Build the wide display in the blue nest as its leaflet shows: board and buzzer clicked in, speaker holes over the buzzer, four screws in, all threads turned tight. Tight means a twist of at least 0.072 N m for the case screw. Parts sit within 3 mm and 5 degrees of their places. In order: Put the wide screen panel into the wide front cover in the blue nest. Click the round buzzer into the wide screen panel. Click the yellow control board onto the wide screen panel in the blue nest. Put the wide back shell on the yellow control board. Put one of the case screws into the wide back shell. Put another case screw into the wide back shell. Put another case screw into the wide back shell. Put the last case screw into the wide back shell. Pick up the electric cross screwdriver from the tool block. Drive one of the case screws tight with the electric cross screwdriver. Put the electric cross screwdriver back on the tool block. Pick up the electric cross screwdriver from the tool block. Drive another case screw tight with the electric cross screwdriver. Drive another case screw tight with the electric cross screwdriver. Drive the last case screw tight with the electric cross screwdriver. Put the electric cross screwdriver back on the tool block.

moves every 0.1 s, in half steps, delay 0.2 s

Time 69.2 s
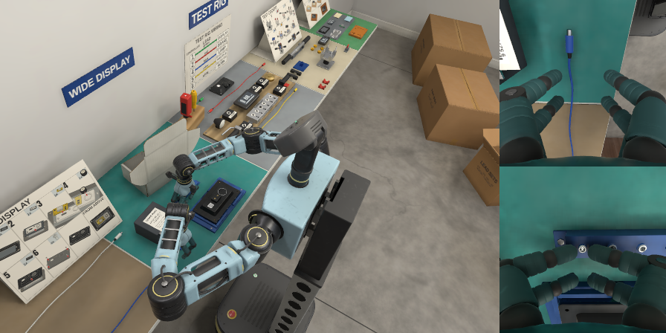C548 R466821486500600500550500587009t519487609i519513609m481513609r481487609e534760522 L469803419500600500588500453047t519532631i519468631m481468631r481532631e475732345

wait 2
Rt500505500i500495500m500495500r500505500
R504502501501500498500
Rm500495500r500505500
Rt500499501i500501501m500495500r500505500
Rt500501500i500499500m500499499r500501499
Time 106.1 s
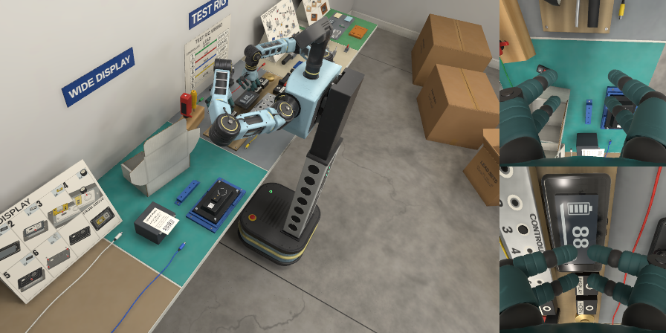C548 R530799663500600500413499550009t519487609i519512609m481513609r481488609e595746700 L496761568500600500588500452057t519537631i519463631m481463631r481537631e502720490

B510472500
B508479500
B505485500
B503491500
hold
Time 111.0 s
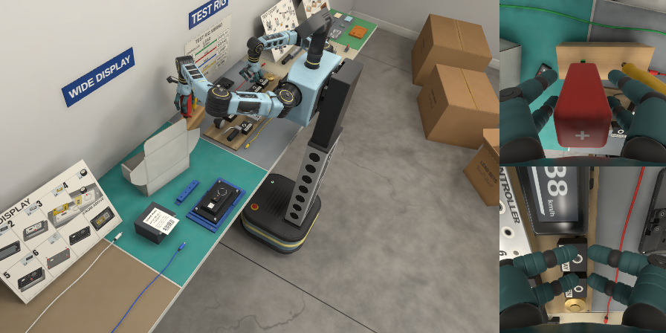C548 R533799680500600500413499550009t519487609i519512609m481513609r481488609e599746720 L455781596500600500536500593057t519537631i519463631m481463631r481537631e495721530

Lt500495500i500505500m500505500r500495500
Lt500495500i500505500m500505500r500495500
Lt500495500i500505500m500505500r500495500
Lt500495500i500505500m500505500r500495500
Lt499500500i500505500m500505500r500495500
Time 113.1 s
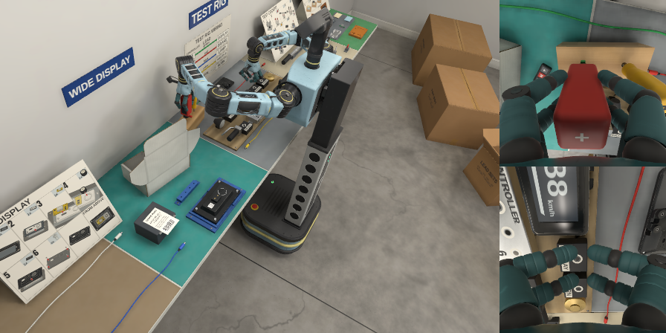C548 R533799680500600500413499550009t519487609i519512609m481513609r481488609e599746720 L454781596500600500536500593033t519524630i519475631m481474631r481526631e495721530

L504424501t499479493i500532486m500534485r500466485
L504412501t499476491i500536483m500537482r500463482
L504410501t500474489i500539479m500541478r500459478
L504416501
L502430501
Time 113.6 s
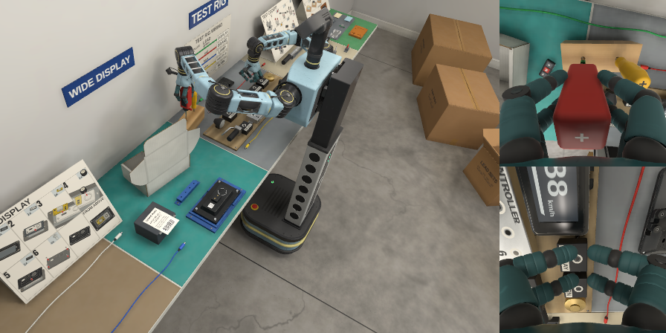C548 R533799680500600500413499550009t519487609i519512609m481513609r481488609e599746720 L454768596500600500536500593033t519524630i519475631m481474631r481526631e496718530

L503448499t499475490
L503466499
L504480499
hold
hold
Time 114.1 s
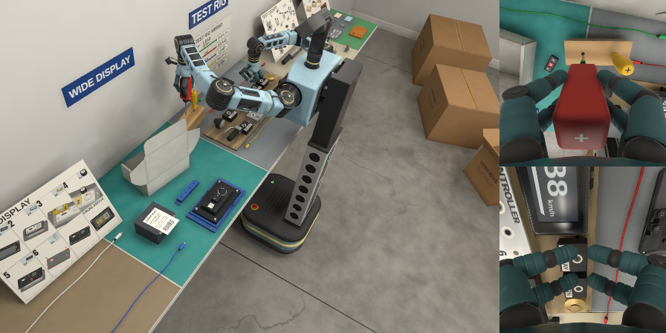C548 R533799680500600500413499550009t519487609i519512609m481513609r481488609e599746720 L454756596500600500536500593032t519524630i519475630m481474631r481526631e496714532

hold
B499500500
B491501500
B476501500
B461502500
B450503500
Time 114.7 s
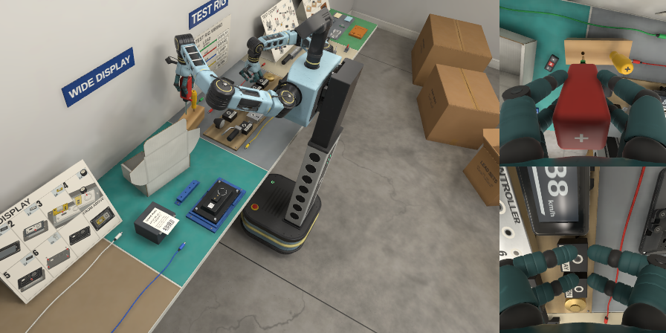C548 R534799680500600500413500550009t519487609i519512609m481513609r481488609e600746719 L455756596500600500536500593032t519524630i519475630m481474631r481526631e497714531

B447504500
B450503500
B461502500
B476502500
hold
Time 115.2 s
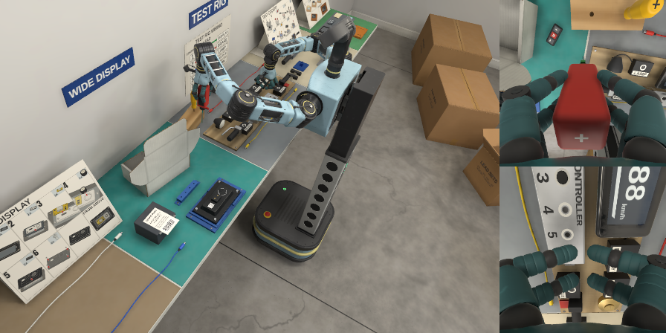C548 R556798665499600501413499550009t519487609i519512609m481513609r481488609e621746705 L478755581499600500536500593032t519524630i519475630m481474631r481526631e518714518

hold
hold
hold
hold
hold
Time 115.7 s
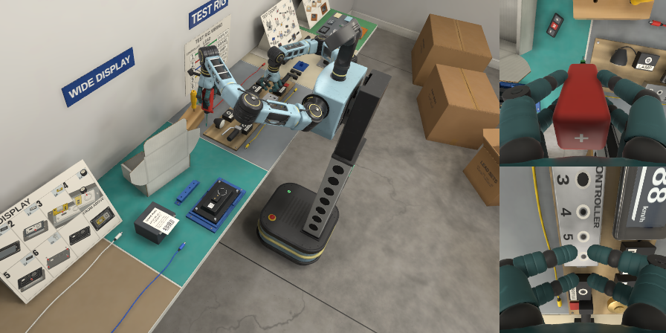C548 R559799663500600500413500550009t519487609i519512609m481513609r481488609e625746702 L480757579500600500536500593032t519524630i519475630m481474631r481526631e523714515

hold
hold
hold
hold
hold
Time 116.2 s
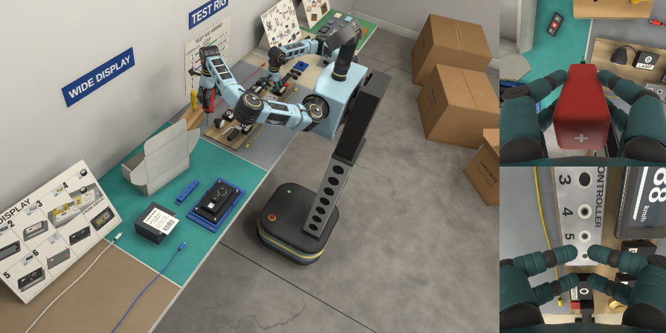C548 R560799662500600500413499550009t519487609i519512609m481513609r481488609e626746702 L481756578500600500536500593032t519524630i519475630m481474631r481526631e523714515

L513498487500496500500
L522500472500488500500
L540502444500478500500
L555504417500468500500
L575506390500456500500
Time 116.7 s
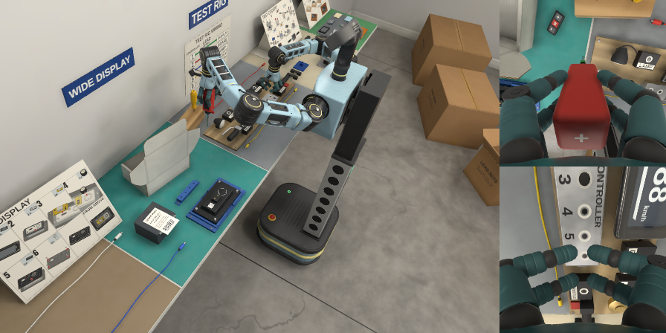C548 R560799662500600500413499550009t519487609i519512609m481513609r481488609e626746702 L482756577500600500534500594032t519524630i519475630m481474631r481526631e523714513

L588510371500448500500
L596512359501444498500
L597514356499442497500
L589512355499442497500
L575512354499440497500
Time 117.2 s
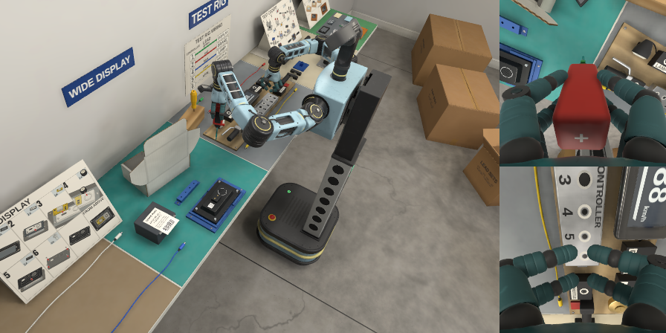C548 R560798662500600500413499550009t519487609i519512609m481513609r481488609e626746702 L496758555498600501505499600032t519524630i519475630m481474631r481525631e534722490

L546512351499440497500
L518512348499440497500
L483512344497440497500
L458512342497440497500t499476491
L442512341497440497500e539490484
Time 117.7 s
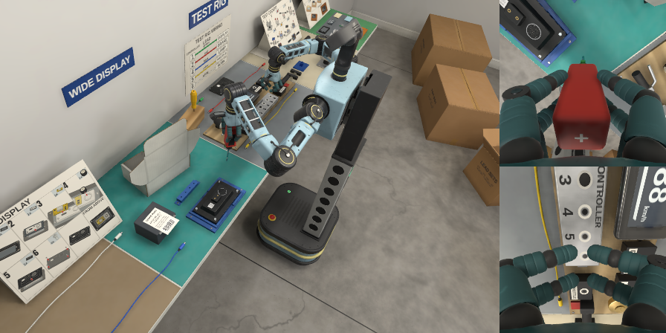C548 R560798662500600500413499550009t519487609i519512609m481513609r481488609e626746702 L508761525498600501464498593032t519524630i519475630m481474631r481525631e556737473

L435512341498442499500e525466487
L434510340497442501500e513456492
L434510345497444501500e496462499
L442510360496448501500
L451510382496456501500
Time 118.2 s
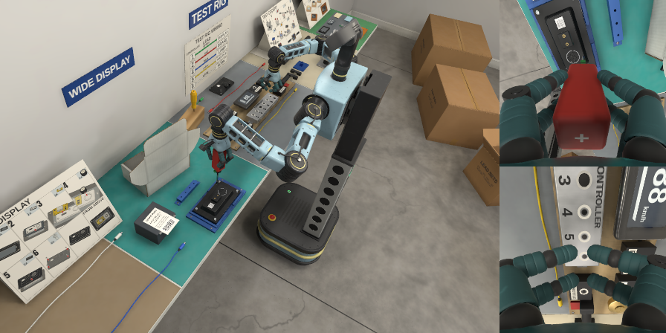C548 R560799662500600500413499550009t519487609i519512609m481513609r481488609e626746702 L497765494501600502430499571032t519524630i519475630m481474631r481526631e564736469

L467510417495468503500
L480506447497480503500
L493502472
L498498489
hold
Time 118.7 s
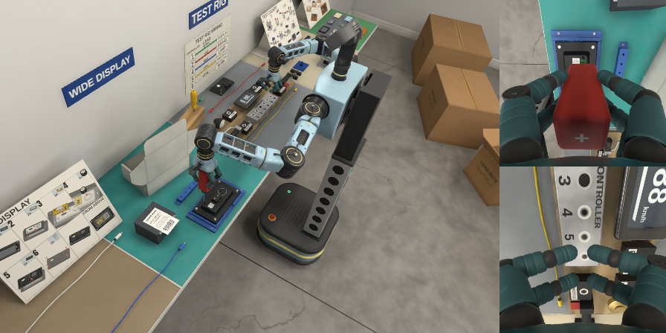C548 R560799662500600501413499550009t519487609i519512609m481513609r481488609e626746702 L487767471501600501413500548032t519524630i519475630m481474631r481526631e561733470

hold
hold
L496498501
L489502502
L477508505501500498500
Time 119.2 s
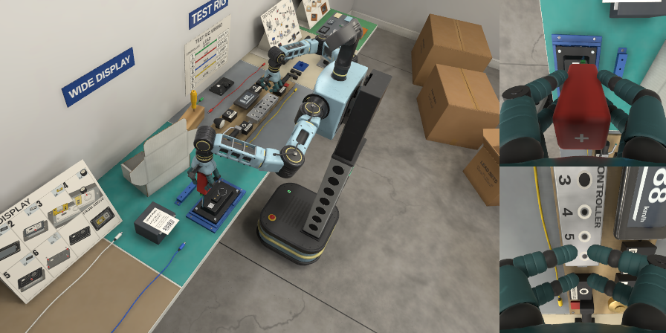C548 R560799662500600500413499550009t519487609i519512609m481513609r481488609e626746702 L486768470500600500412500547032t519524630i519475630m481474631r481526631e560733470

L470512507
L468514506503500499500
L473514506503500499500
L484514503
L493512502
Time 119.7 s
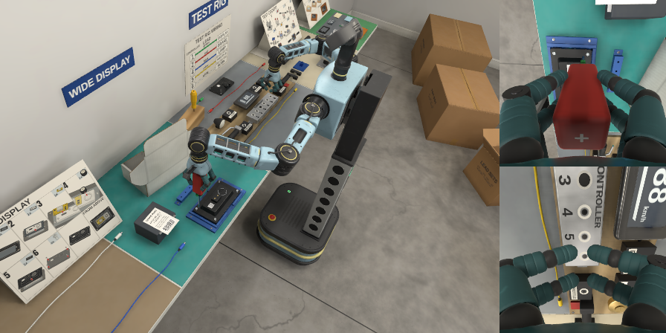C548 R560799662500600501413499550009t519487609i519512609m481513609r481488609e626746702 L481770470501600501412501547032t519524630i519475630m481474631r481526631e556732473

L499512502
L504512501
L504510501
L504508501
L502508501
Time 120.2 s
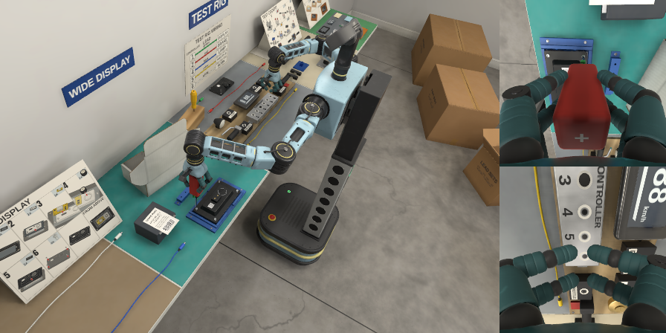C548 R560798662500600501413499550009t519487609i519512609m481513609r481488609e626746702 L479774471502600502412501547032t519524630i519475630m481474631r481526631e554732474

hold
L501508498
hold
hold
L503508499
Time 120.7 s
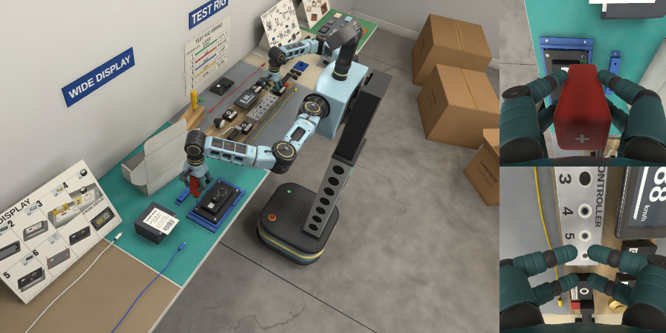C548 R560799662500600500413499550009t519487609i519512609m481513609r481488609e626746702 L479774471501600502412500547032t519524630i519476630m481474631r481526631e554732474

hold
L501510498
hold
hold
hold
